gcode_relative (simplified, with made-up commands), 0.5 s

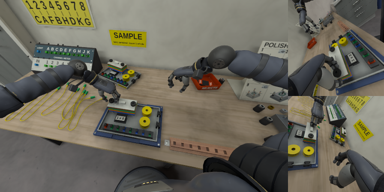R 450 -280 975, 0 0 -100, 87 50 0, 40, tips 14 19 124, 24 74 125, 6 74 125, -10 40 66, -21 39 60. L 531 67 888, 0 1 -100, 31 95 1, 36, tips 15 -21 125, 24 -73 126, 6 -73 125, -10 -40 66, -21 -40 59. Base. Head -15 48. Camera 126 -19 1332, 65 -17 -74, -26 -97 0

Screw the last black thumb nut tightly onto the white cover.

T2 G91 G1 X0.1 Y0.1 Z0.2 A-0.1 B-0.1 C43.2 S36.8
